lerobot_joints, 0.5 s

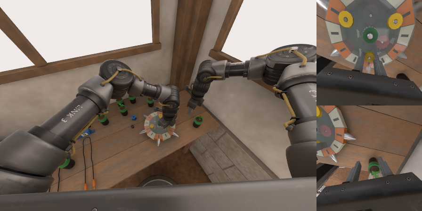R joints 98 29 -117 95 -66 4 105, 541 -243 972, 0 0 -100, 77 -63 0, 50. L joints 91 -17 -122 78 -58 7 -133, 459 -78 905, 0 -1 -100, 66 -75 0, 26. Torso joints 832. Base. Head -3 50. Camera 127 -4 1524, 64 -3 -77, -5 -100 0
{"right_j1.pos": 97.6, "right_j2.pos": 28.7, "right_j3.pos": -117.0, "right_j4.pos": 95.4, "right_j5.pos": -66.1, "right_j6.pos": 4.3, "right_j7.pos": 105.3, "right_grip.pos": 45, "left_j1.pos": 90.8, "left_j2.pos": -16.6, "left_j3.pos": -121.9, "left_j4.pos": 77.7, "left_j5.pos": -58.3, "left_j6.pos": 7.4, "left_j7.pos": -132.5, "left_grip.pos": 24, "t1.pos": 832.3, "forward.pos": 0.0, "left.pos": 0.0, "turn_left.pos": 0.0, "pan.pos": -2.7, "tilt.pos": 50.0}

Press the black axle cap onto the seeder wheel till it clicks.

{"right_j1.pos": 97.6, "right_j2.pos": 28.7, "right_j3.pos": -117.0, "right_j4.pos": 95.4, "right_j5.pos": -66.1, "right_j6.pos": 4.3, "right_j7.pos": 105.3, "right_grip.pos": 45, "left_j1.pos": 90.9, "left_j2.pos": -16.7, "left_j3.pos": -122.0, "left_j4.pos": 77.6, "left_j5.pos": -58.2, "left_j6.pos": 7.5, "left_j7.pos": -133.1, "left_grip.pos": 45, "t1.pos": 832.3, "forward.pos": 0.0, "left.pos": 0.0, "turn_left.pos": 0.0, "pan.pos": -2.6, "tilt.pos": 50.0}
